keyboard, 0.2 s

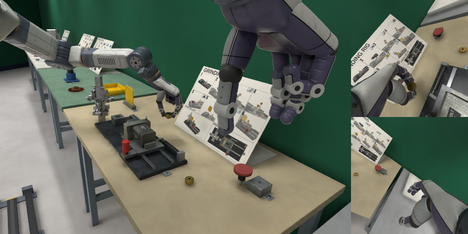R 95 100 252, 0 100 0, 87 0 49, 71, tips 15 4 124, 23 90 126, 6 90 125, -10 41 66, -22 39 59. L -14 332 833, 0 100 0, -100 0 -3, 20, tips 15 -29 124, 24 -64 125, 6 -63 125, -10 -42 56, -22 -41 51. Base. Camera 466, 1 38 92, 100 -4 0

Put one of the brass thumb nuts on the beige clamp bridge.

L> a21 r14 w7 q12 x15
